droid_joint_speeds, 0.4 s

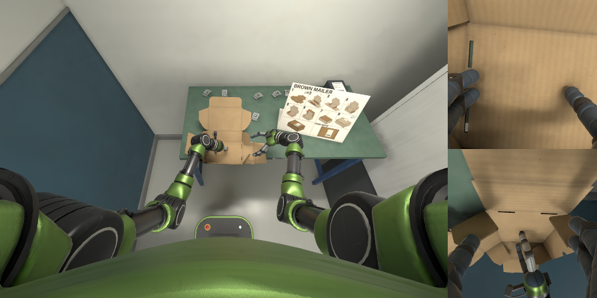R joints 17 9 75 59 -60 154, 565 -184 78, 1 70 -72, -99 -8 -9, 100, tips 0 -58 150, 12 59 150, -12 60 150. L joints -15 8 76 38 -64 85, 564 46 21, 32 2 -95, -3 -100 -4, 93, tips 0 56 146, 12 -54 147, -12 -55 147. Torso joints 746. Base. Head 0 62. Camera 92 -1 913, 47 0 -88, 0 -100 0

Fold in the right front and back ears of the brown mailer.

[-0.08, 0.15, 0.02, -0.07, -0.29, -0.46, 0.13, 0.000, 0.014, 0.000, 0.000, -0.016, -0.001, 0.000, -0.013, -0.001, 0.00, 0.00, 0.00, 0.00, 0.00, 0.00, 0.28, 0.000, 0.000, 0.000, 0.000, 0.000, 0.000, 0.000, 0.000, 0.000, 0.000, 0.000, 0.000, 0.000, 0.00, 0.00]
